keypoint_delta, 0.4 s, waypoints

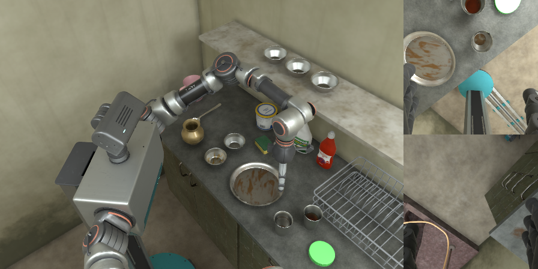R 89 969 266, 0 100 0, 15 0 99, 126, tips 0 -75 145, 23 74 147, 0 74 147, -23 74 147. L 205 972 759, 0 100 0, -15 0 -99, 126, tips 0 76 145, 23 -74 147, 0 -74 147, -23 -74 147. Base. Camera 1337, -6 71 70, 100 8 0

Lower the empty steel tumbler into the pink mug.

R500500500 L504525490521500520465498485t500488500i500513500m500513500r500513500 B500500500
